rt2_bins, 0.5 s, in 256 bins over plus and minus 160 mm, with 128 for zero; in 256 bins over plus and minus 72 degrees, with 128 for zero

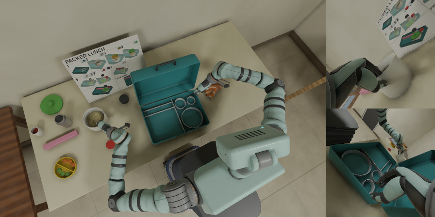R 483 -150 887, 0 0 -100, 0 100 0, 24, tips 13 21 105, 17 58 106, 3 58 105. L 565 446 844, 39 27 -88, -72 -50 -48, 0, tips 12 -32 103, 17 -41 104, 4 -45 105. Base. Camera 227 273 1823, 27 -18 -95, -44 -89 5

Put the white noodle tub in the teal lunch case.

0 128 128 128 128 128 128 178 128 128 128 128 128 128 128 128 128 128 128 155 128 128 128 254 128 128 128 128 128 128 128 128 127 128 128 128
